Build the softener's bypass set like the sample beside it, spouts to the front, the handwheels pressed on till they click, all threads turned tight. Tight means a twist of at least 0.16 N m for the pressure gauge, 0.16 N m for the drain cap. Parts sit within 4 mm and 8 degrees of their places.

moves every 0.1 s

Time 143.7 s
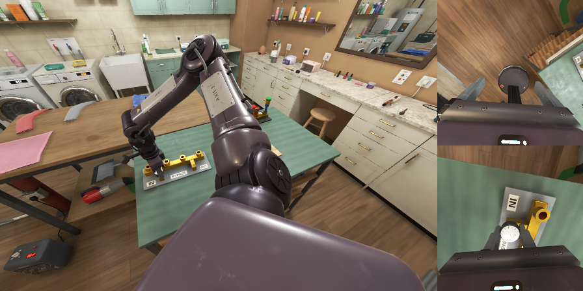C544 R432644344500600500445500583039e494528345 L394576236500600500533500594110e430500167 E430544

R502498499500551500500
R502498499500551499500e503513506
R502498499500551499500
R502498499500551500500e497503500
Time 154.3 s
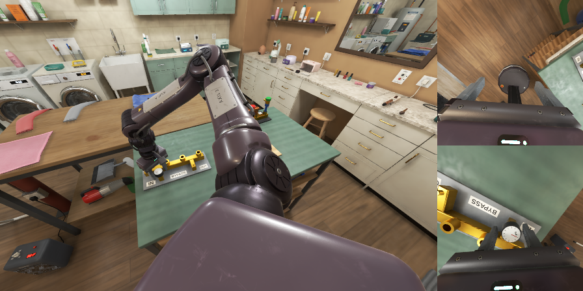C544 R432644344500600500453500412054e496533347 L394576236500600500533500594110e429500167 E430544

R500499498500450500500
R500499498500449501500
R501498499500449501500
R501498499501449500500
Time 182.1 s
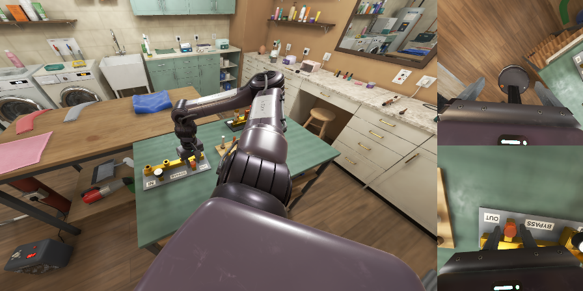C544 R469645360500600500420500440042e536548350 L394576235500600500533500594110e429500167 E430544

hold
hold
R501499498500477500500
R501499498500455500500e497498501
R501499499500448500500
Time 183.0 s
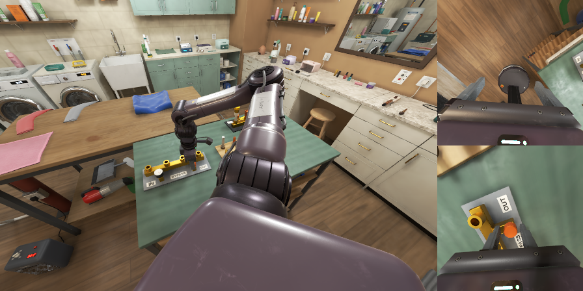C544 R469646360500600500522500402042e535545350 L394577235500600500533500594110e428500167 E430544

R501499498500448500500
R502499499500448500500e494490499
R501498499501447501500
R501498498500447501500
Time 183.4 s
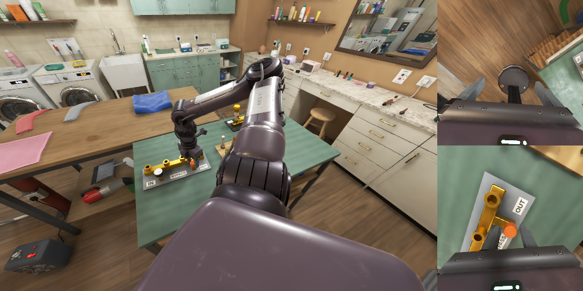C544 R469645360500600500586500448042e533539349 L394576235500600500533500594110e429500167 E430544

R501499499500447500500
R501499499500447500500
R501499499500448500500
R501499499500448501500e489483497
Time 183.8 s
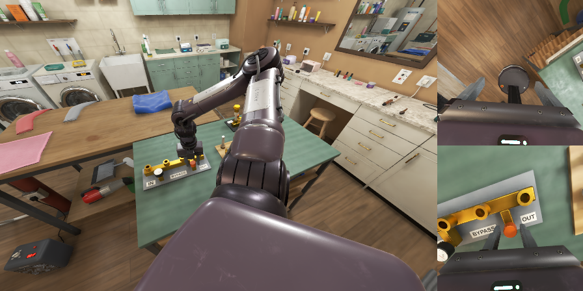C544 R468645360500600500599500517042e530534349 L394576235500600500533500594110e429500167 E430544

R501499499500447501500
R502498499500447500500
R502498498500447500500
R501499498500447501500
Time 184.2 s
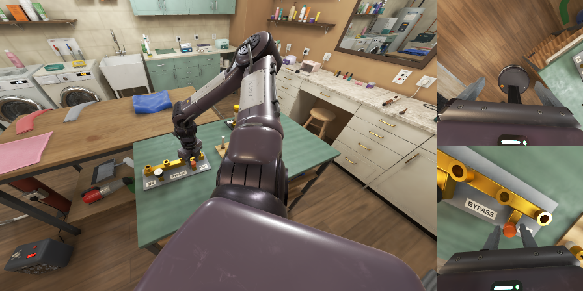C544 R469645360500600500556500583042e525526347 L394577235500600500533500594110e429500167 E430544

R501499499500448501500
R501499499500448500500
R500498499500447500500e480485493
R500499499500447500500
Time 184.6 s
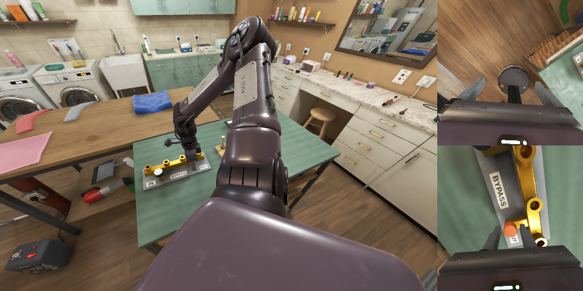C544 R469645360500600500468500595042e518520344 L394576235500600500533500594110e429500167 E430544

R501499499500447501500
R502499499500448501500
R501499499500452500460
R501499498500470500460
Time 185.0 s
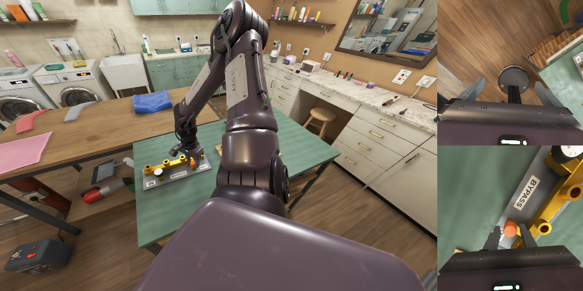C544 R469645360500600500411500545042e511514340 L394576236500600500533500594110e429500167 E430544

R501500499500489500460
hold
R501499499500501500460
hold
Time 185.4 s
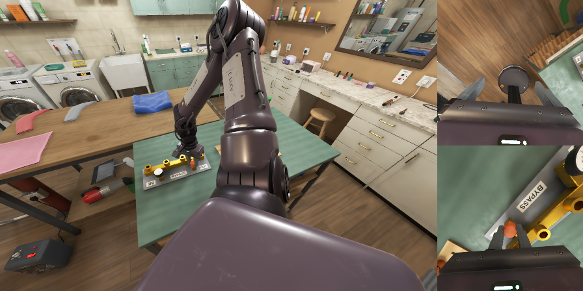C544 R469645360500600500407500536027e510514340 L394576236500600500533500594110e429500167 E430544

hold
hold
hold
R501499498500522500500
R501499498500545500500
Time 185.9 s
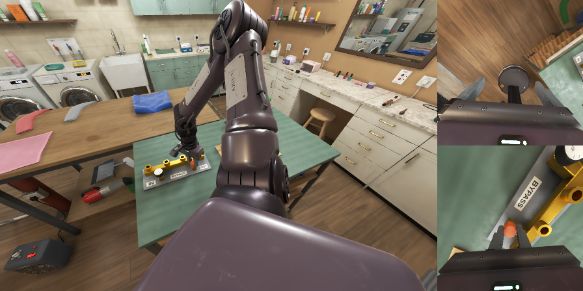C544 R469645360500600500418500557027e512515341 L394576235500600500533500594110e429500167 E430544

R501499498500553500500
R501499498500553500500e513513508
R501499498500553500500
R501499499500553500500
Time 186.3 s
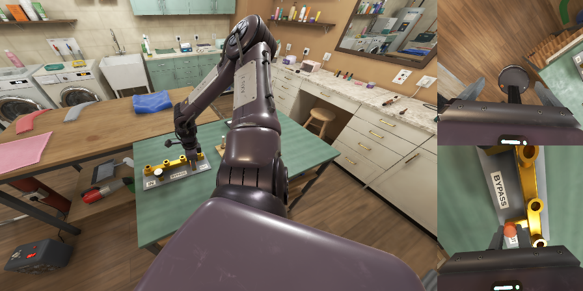C544 R469645359500600500475500597027e519520344 L394576235500600500533500594110e429500167 E430544

R500498499500553500500
R500498499500553500500
R500498499500553500500
R501498499500553500500
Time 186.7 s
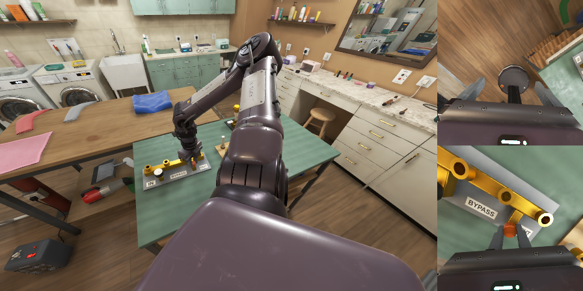C544 R469645359500600500562500579027e526528347 L394576235500600500533500594110e429500167 E430544

R501498499500553500500
R501498500500553500500e507515504
R501498500500553500500
R501498500500553500500
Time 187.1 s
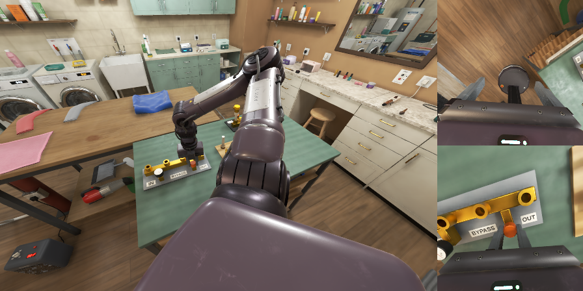C544 R469646360500600500600500509027e531534349 L394576235500600500533500594110e429500167 E430544

R501498500500553500500
R501498500500553500500
R502498500500553500500
R502498500500553500500e502514502
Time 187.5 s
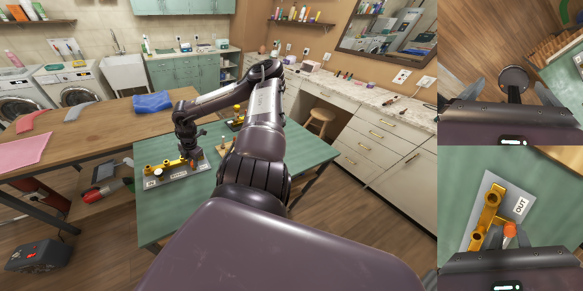C544 R468646359500600500575500434027e534541350 L394576236500600500533500594110e429500167 E430544

R502498500500553499500
R502498499500553500500
R502498499500553500500
R502498499499553500500
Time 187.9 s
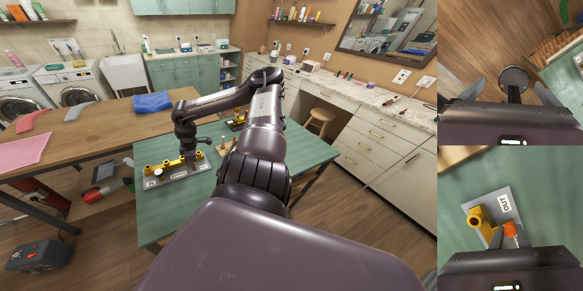C544 R468646360500600500503500400027e535546350 L394576235500600500533500594110e429500167 E430544

R502498499500552500500
R502498499500553500500
R502498498499553500500
R502498498499549500515
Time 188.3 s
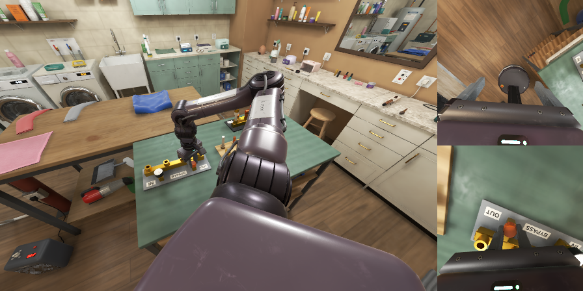C544 R468646360500600500431500428027e536548350 L394576235500600500533500594110e429500167 E430544

R502498498500530500500
R502498498500510500500
hold
hold
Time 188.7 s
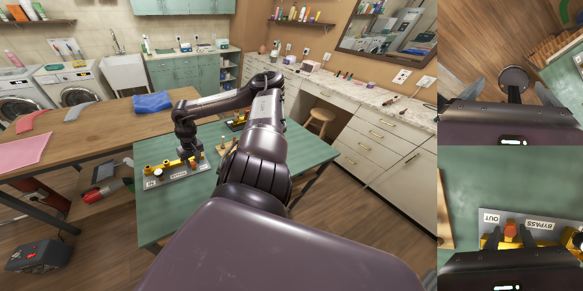C544 R469646360500600500419500441042e536548350 L394576235500600500533500594110e429500167 E430544

R501498498500500500500
R501499499
hold
hold
hold
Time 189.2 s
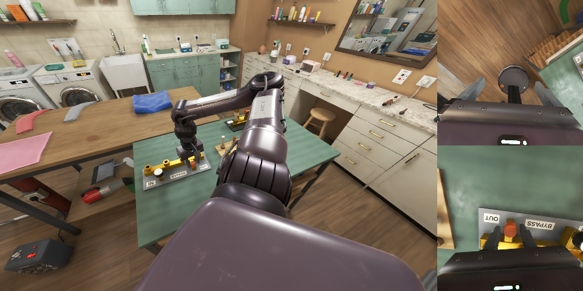C544 R469646360500600500419500441042e536549350 L394577235500600500533500594110e429500167 E430544

R501498498500477500500
R501498499500455500500
R502499499500448500500e499495500
R502499499500447500500
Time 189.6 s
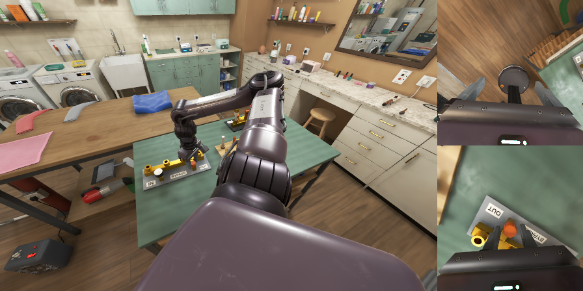C544 R469645360500600500461500408042e536547350 L394576235500600500533500594110e429500167 E430544

R501499499500447500500
R501499499500447501500
R501499499500447501500
R501499498500447500500e496492500
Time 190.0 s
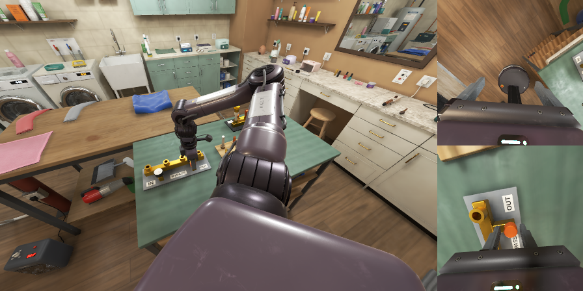C544 R468645360500600500540500408042e535544350 L394576235500600500533500594110e429500167 E430544

R502499498500448500500
R501498499500448500500
R501498499500447501500
R502499499500447501500
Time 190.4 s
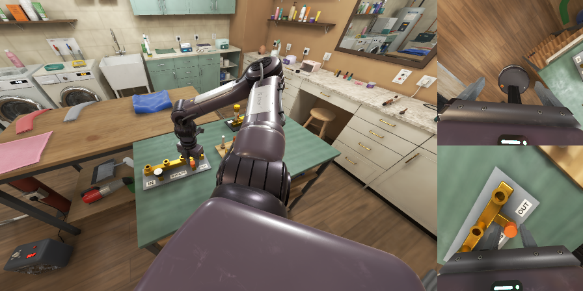C544 R469645360500600500594500466042e533539349 L394576235500600500533500594110e429500167 E430544

R502499498501447500500
R501499498501447500500e489484498
R500498499500447500500
R501498499500447500500
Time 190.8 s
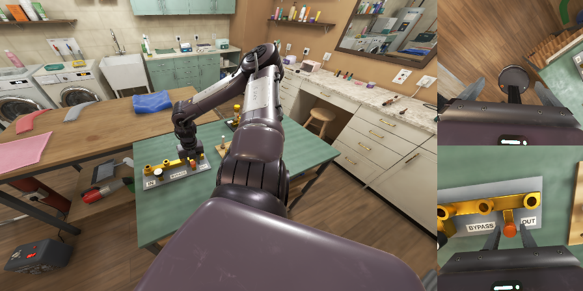C544 R469645360500600500594500535042e528532348 L394576235500600500533500594110e429500167 E430544

R501499499500447501500
R501499499500447501500
R501499499500448500500
R501499499500448500500
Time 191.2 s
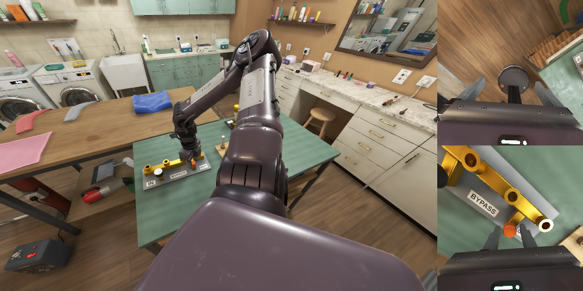C544 R469645360500600500539500592042e524525346 L394576235500600500533500594110e429500167 E430544

R501498499500447500500
R501498499500447500500e482484493
R501499498500447500500
R501499499500447500500
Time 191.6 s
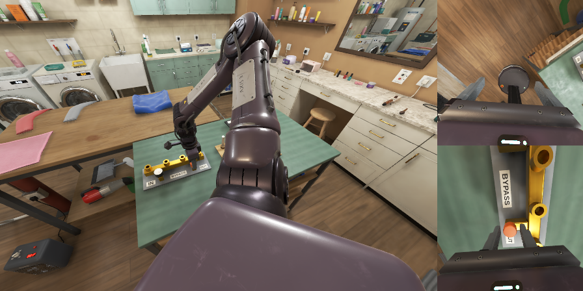C544 R469645360500600500459500591042e517518343 L394576235500600500533500594110e429500167 E430544

R501499499500448500500
R501499499500451501460
R501499499500470501460
R501500499500490500460
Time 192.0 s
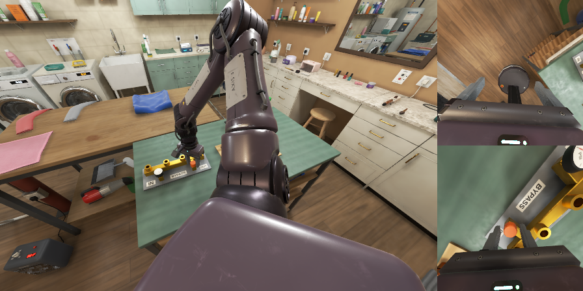C544 R469645360500600500408500540042e511514340 L394576236500600500533500594110e429500167 E430544

hold
hold
R501499498500500500472
hold
hold
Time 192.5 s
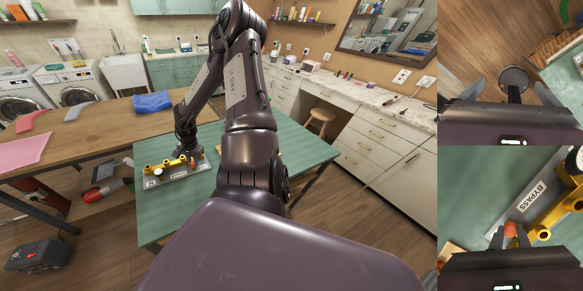C544 R469645360500600500407500536027e511514340 L394576235500600500533500594110e429500167 E430544

hold
R501499498500523500500
R501499498500546500500
R501499499500553500500
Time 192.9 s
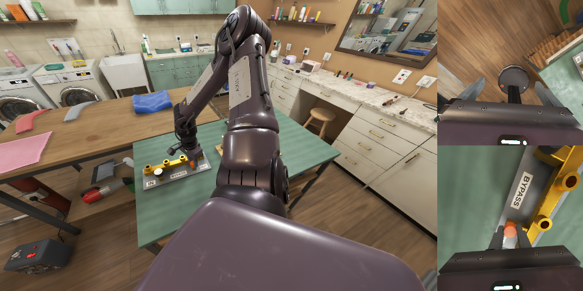C544 R469645360500600500431500573027e515516342 L394576235500600500533500594110e429500167 E430544

R501499499500553500500e513515509
R501499499500553500500
R501499499500554500500
R501499499500554500500
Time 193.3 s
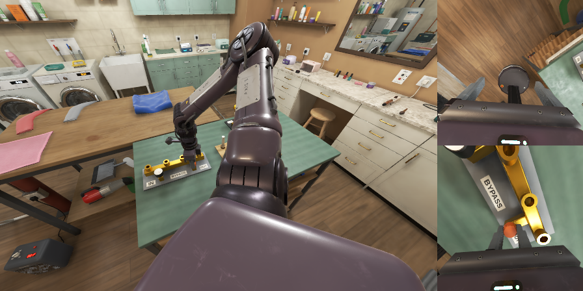C544 R469646360500600500507500600027e522523346 L394576235500600500533500594110e429500167 E430544

R501498499500553500500
R501498499500553500500e509515505
R501498499500553500500
R501498499500553500500
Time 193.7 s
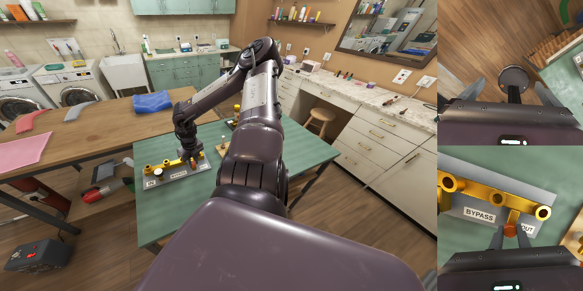C544 R469646359500600500577500564027e527530348 L394576235500600500533500594110e429500167 E430544

R501498499500553500500
R501498499500553500500
R501498499500553500500
R501498499500553500500
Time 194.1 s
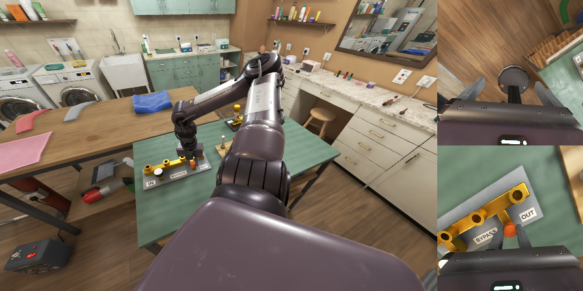C544 R469646359500600500600500498027e532537349 L394576235500600500533500594110e429500167 E430544

R501498499500553500500
R501498499500553500500e504512502
R502498499500553500500
R502498499500553500500
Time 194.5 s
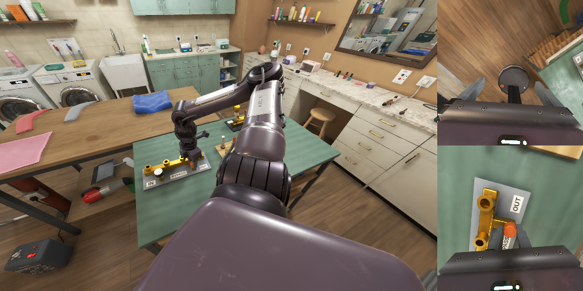C544 R469646360500600500559500419027e534543350 L394576235500600500533500594110e429500167 E430544

R502498499500554500500
R502498499500554500500
R502498499500550500500
R502498499500531500500
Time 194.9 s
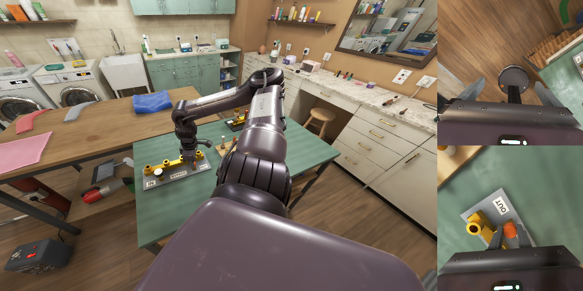C544 R469646360500600500494500400028e536546350 L394576235500600500533500594110e429500167 E430544

R501498499500511500500
R500498499
hold
hold
hold
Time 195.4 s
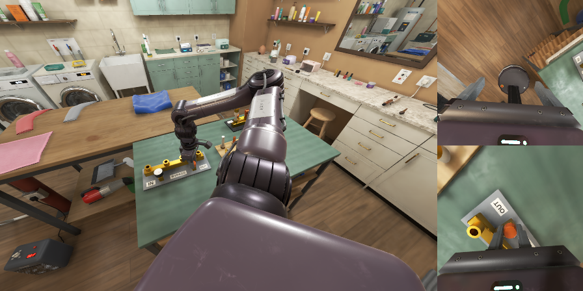C544 R469646360501600500485500401027e535547350 L393576235500600500533500594110e429500167 E430544

R500498499500499501521
hold
hold
hold
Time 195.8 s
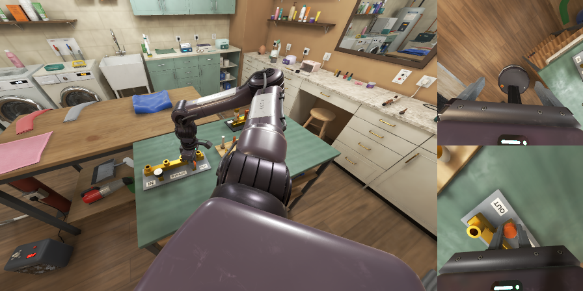C544 R469646360500600500486500401031e536547350 L393576235500600500533500594110e429500167 E430544

hold
R501499498500499500500
R502499498
hold
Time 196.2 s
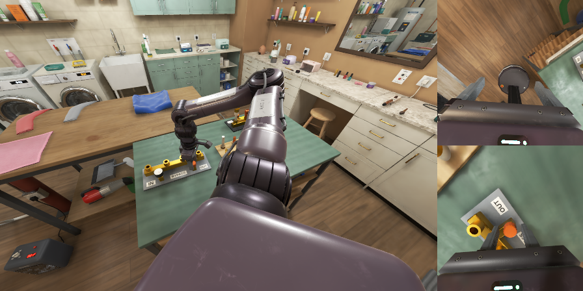C544 R469646360500600500486500401048e536547350 L394576235500600500533500594110e429500167 E430544

hold
hold
R501490499
R502479500
R508472504
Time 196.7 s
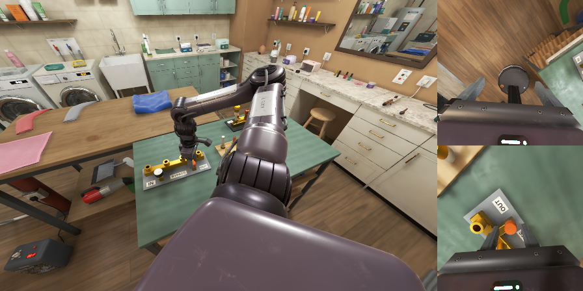C544 R469641360500600500486500401048e536543349 L394576235500600500533500594110e429500167 E430544

R516470510500500500492
R526475520
R535483527
R539489531
